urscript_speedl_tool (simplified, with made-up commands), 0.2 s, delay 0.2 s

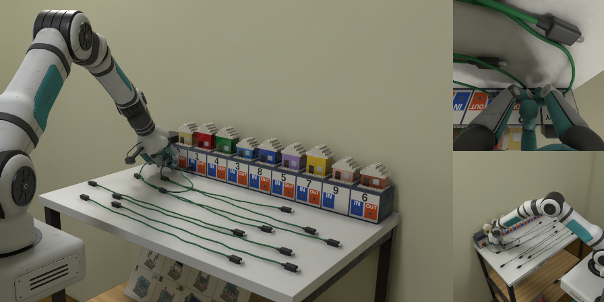R -177 481 1563, 33 85 42, -3 -43 90, 22, tips 0 13 126, -13 9 109, 12 15 146, 15 -19 83, -18 -6 146. Base. Camera 504, 0 27 96, 100 -2 0

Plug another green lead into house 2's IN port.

speedl(in_tool([0.000, 0.022, -0.028, 0.00, 0.00, 0.00]), a=5)
rq_move(209)
set_thumb([0.000, 0.000, 0.006])
set_index([0.000, 0.000, 0.000])
set_middle([0.000, 0.000, 0.000])
set_ring([0.000, 0.000, 0.000])
set_little([0.000, 0.000, 0.000])
set_base([0.000, 0.000, 0.00])
